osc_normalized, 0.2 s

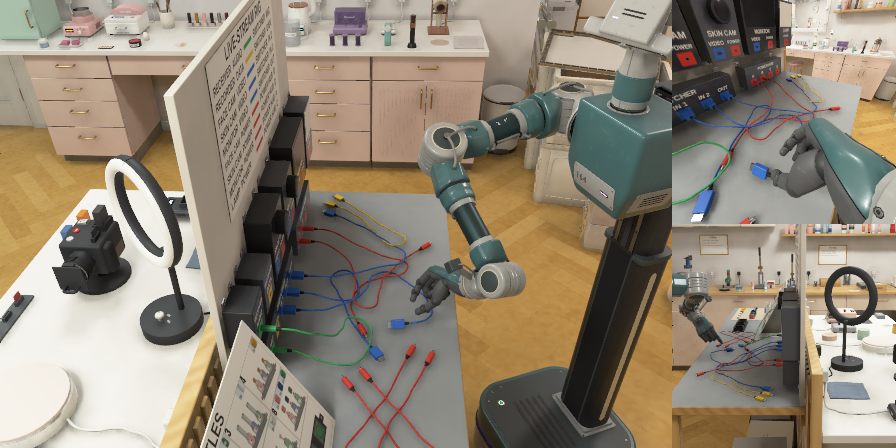R 516 27 63, 59 -12 -80, -12 -99 6, 12, tips 15 27 124, 16 66 125, 6 43 74, -10 40 66, -21 39 59. Base. Camera 950 898 972, -23 -78 -58, -95 30 -3

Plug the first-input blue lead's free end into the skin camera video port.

[0.064, 0.030, -0.045, -0.164, 0.031, -0.052, 0.75, 0.001, -0.003, 0.000, 0.000, -0.002, 0.001, 0.000, 0.000, 0.000, 0.000, 0.000, 0.000, 0.000, 0.000, 0.000, 0.000, 0.000, 0.000]
